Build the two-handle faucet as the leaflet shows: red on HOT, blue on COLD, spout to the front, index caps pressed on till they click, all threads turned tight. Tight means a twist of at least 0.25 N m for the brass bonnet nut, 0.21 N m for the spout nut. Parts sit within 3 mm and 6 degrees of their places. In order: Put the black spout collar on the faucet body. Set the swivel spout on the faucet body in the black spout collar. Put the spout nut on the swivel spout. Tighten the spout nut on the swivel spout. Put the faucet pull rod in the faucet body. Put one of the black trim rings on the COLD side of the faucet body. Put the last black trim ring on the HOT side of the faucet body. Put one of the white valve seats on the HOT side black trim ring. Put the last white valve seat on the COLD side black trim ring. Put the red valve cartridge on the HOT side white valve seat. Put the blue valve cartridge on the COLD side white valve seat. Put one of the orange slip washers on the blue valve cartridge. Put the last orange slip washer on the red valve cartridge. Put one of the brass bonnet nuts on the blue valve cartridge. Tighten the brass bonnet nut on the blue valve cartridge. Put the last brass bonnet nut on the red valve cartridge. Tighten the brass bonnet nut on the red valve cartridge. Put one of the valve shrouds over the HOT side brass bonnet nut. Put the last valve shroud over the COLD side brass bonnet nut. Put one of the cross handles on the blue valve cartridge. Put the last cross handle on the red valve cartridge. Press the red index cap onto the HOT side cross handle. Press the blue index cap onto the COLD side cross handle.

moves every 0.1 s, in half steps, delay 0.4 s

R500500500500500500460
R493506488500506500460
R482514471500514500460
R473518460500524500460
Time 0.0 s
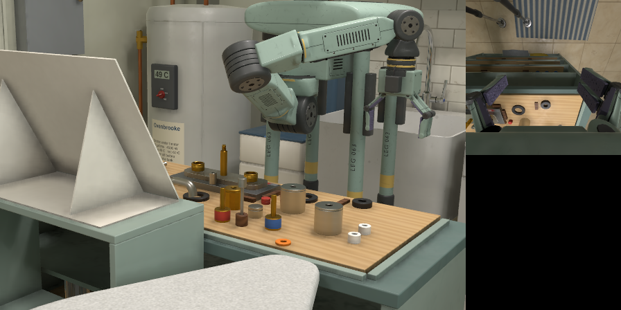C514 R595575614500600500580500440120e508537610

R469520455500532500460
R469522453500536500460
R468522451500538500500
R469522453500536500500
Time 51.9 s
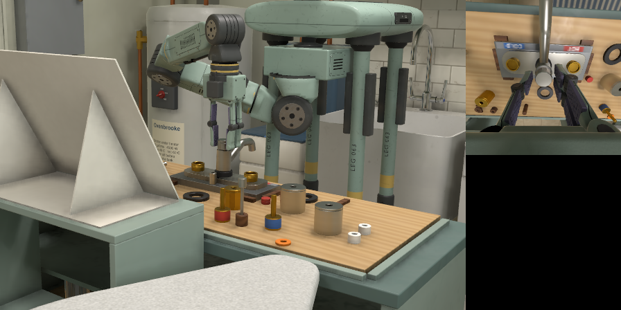C514 R496579610500600500592500461039e458544688

hold
R500500500500500500479
hold
hold
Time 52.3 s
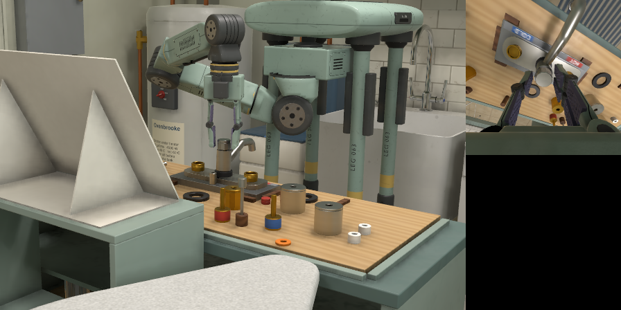C514 R496579610500600500598500481039e458545687

hold
hold
hold
R499500498500518500500
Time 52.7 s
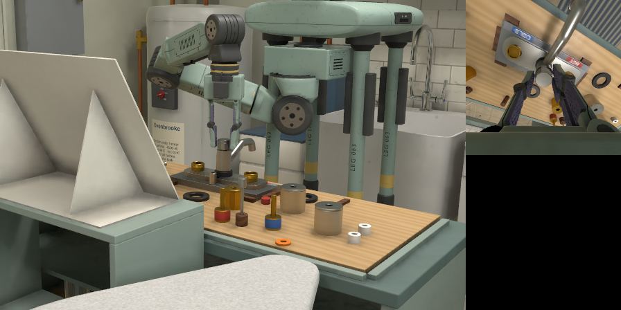C514 R496579610500600500598500481030e458545687

R499500498500560500500
R499500498500596500500
R497500500500608500500e529438530
R497500500500610500500e521460519
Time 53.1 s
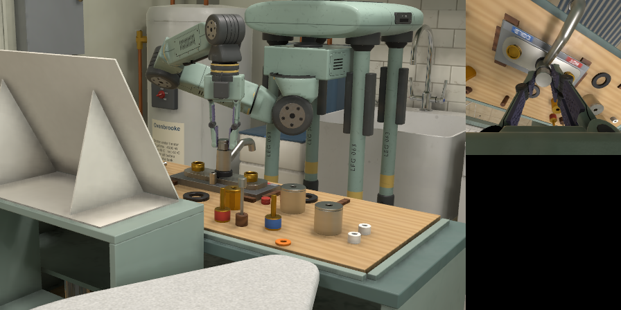C514 R496579610500600500598500480028e458545687

R497500500501614502500e507486505
R497500500501612502500e503494500
R497500500500614500500e501498502
R497500500500614500500e499504498
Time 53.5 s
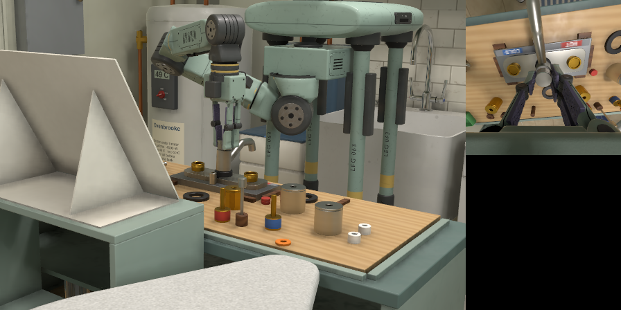C514 R497579610501600500555500417028e462535692

R497500500501612502500e497504497
R497500500501614502500e500500500
R497500500501612502500e500498500
R497500503500612500500e499502498
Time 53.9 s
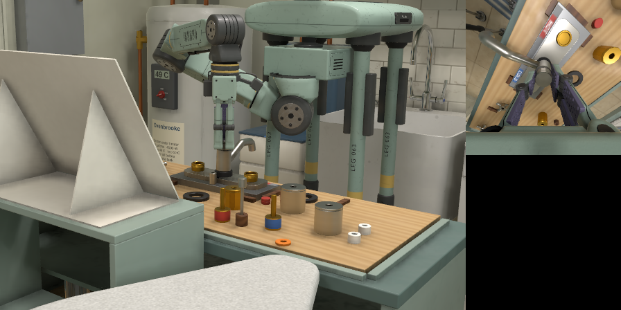C514 R497579610501600500477500403028e462535692

R497500503500614500500e497504500
R497500503500612500500e505492503
R498500501502614499500e504494502
R498500501502612499500e500500500
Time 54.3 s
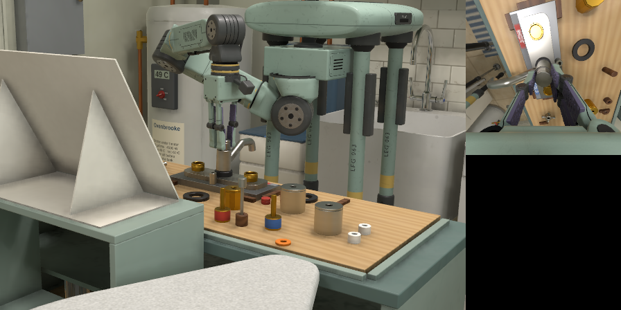C514 R497579610500600500412500452028e462535692

R498500501502612499500e500500500
R498500501502614499500e501498502
R500500503502612499500e499504498
R500500503500610500500e496506498
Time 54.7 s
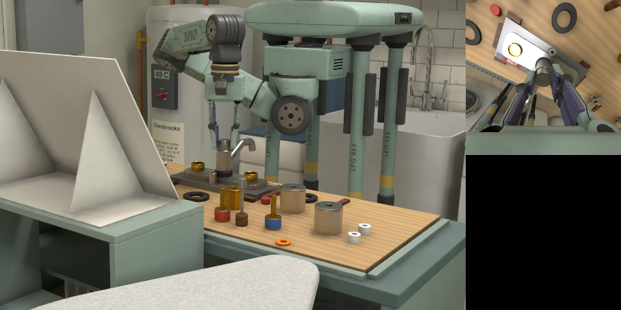C514 R496579610500600499405500532028e463534692

R500500503500610500500e498502501
R500500503502612499500e500500500
R498500501502612499500e499504498
R500500500500604500500e505490503
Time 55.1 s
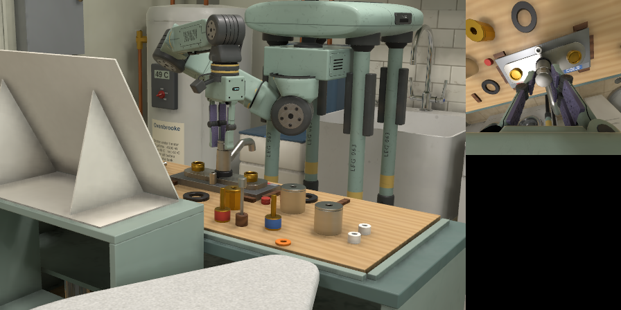C514 R496579610500600500460500592028e462535692

R500500500500588500500
R500500500500566500500e509482508
R500500500500534500500
hold
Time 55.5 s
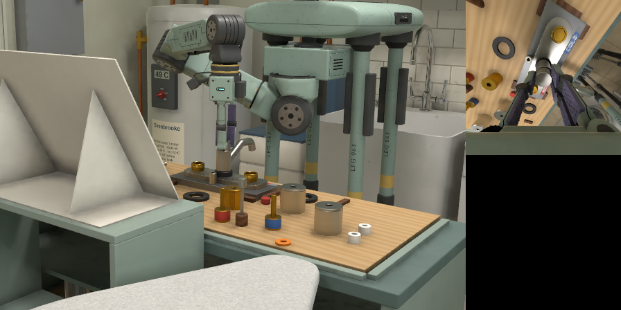C514 R496579610500600500539500592028e463534693

R500500500
hold
R500500500500500500511
hold
